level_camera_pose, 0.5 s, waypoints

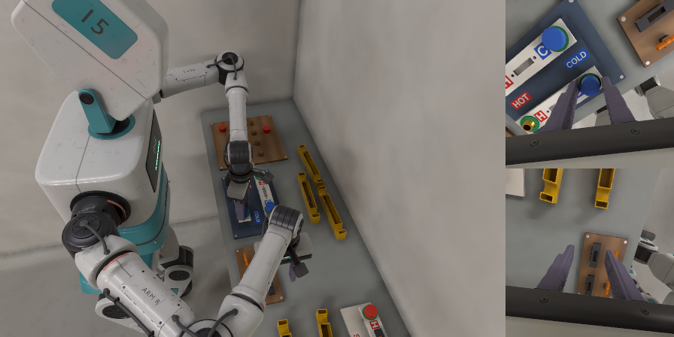R 59 883 434, 0 100 0, -98 0 -22, 53. L -45 935 695, 0 100 0, -26 0 -97, 42. Base. Camera 991, -1 73 68, 100 2 0
R515721359500600500402500478053 L489734424500600500474500403042 B500500500

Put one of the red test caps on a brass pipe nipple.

R515721359500600500402500479053 L490724428500600500485500401042
